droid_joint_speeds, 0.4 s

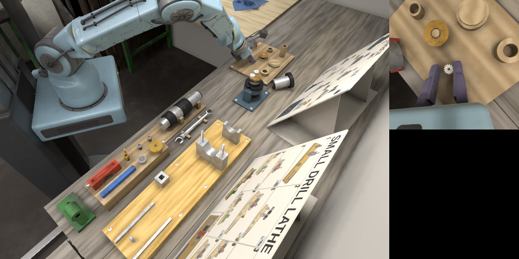R joints 30 60 45 100 68 -35 105, 714 -5 28, 65 1 -76, 1 -100 0, 24. Torso joints 493. Base. Camera 254 -739 636, 17 60 -78, 95 -30 -2

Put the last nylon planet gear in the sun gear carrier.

[0.00, 0.01, 0.01, -0.01, 0.02, 0.00, -0.02, 0.67, -0.001, 0.000, 0.000, 0.000]
